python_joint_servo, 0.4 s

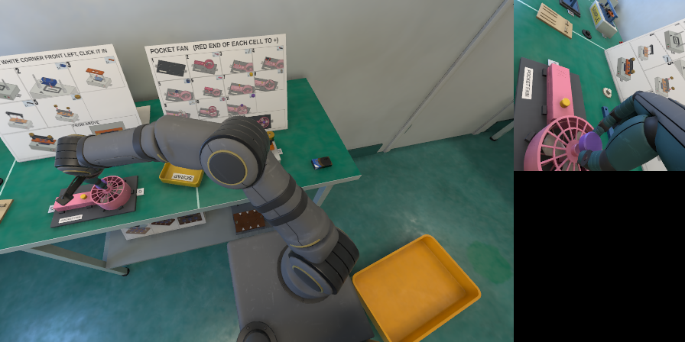R joints -35 40 35 75 -47 40 39, 385 491 86, 0 -1 -100, 71 71 0, 11, tips 13 23 105, 12 56 105, 6 37 54. Torso joints 442. Base. Camera 7 144 600, 52 -13 -84, -23 -97 0
arm.servo_j([-0.611, 0.706, 0.605, 1.308, -0.817, 0.699, 0.685])
arm.gripper.move(0.011)
arm.move_thumb(0.013, 0.023, 0.105)
arm.move_index(0.012, 0.056, 0.105)
arm.move_middle(0.006, 0.037, 0.054)
torso.move(0.442)
base.move(0.000, 0.000, 0.000)

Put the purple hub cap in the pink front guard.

arm.servo_j([-0.618, 0.716, 0.592, 1.318, -0.827, 0.680, 0.700])
arm.gripper.move(0.000)
arm.move_thumb(0.014, 0.031, 0.103)
arm.move_index(0.013, 0.049, 0.103)
